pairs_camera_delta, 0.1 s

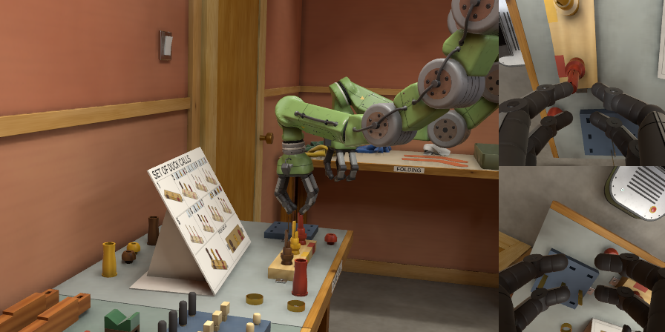R 261 43 1795, -3 99 15, 25 15 -96, 24, tips 19 -20 131, 18 20 131, -18 20 131, -18 -20 131. L 129 110 1654, 8 98 19, -92 0 39, 19, tips 19 17 146, 18 -17 146, -18 -18 146, -18 17 146. Base. Camera 1301, 3 -99 -15

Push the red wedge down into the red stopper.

R: position x=+0 y=+0 z=+0 grip=-1 thumb thumb_x=+0 thumb_y=+0 thumb_z=+0 index index_x=+0 index_y=+0 index_z=+0 middle middle_x=+0 middle_y=+0 middle_z=+0 ring ring_x=+0 ring_y=+0 ring_z=+0 | L: position x=+0 y=+4 z=+0 rotation rx=+0.1 ry=+0.0 rz=+0.0 grip=+1 thumb thumb_x=+0 thumb_y=+0 thumb_z=+0 index index_x=+0 index_y=+0 index_z=+0 middle middle_x=+0 middle_y=+0 middle_z=-1 ring ring_x=+0 ring_y=-1 ring_z=+0 | base forward=+0 left=+0 turn_left=+0.0
